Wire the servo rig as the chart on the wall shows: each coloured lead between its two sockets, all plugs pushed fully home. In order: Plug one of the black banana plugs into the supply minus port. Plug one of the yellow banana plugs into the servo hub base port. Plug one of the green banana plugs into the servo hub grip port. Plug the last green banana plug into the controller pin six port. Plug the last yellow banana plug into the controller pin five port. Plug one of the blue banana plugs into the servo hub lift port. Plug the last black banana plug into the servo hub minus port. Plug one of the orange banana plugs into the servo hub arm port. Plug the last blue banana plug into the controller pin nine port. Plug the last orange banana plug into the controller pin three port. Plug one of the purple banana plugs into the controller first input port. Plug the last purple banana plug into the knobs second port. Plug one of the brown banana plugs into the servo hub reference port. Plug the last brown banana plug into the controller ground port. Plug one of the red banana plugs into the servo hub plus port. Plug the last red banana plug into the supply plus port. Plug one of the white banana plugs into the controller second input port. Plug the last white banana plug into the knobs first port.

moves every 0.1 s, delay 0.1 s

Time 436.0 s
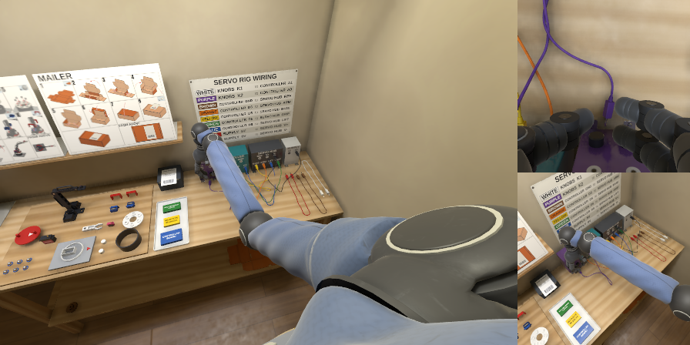C545 R439711457500600501402500478019t500479677i515520678m485520678e502658343 E466545

hold
Ri500499500
hold
hold
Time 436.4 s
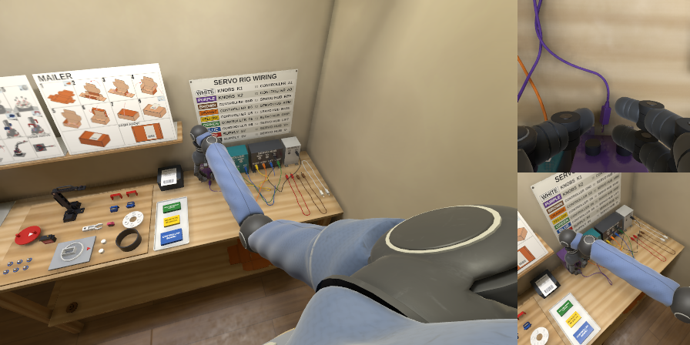C545 R438712455500600500402500480018t500479677i515520678m485519678e502659342 E466545

R498507495500499500500
R496516492500498500500
R496523493
R498525497
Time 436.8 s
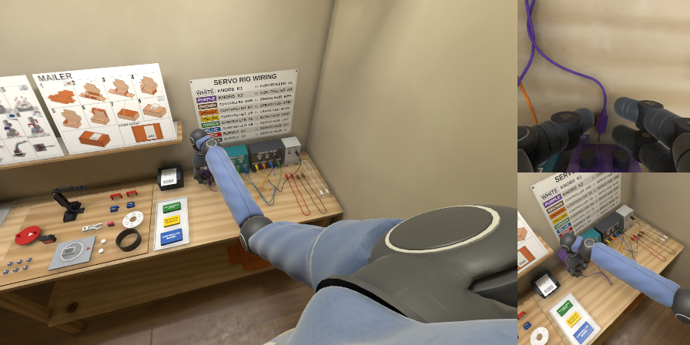C545 R437718453500600500402500478018t500479677i515519678m485519678e502660341 E466545

R500523499
R500518499
R500513499
R500510498
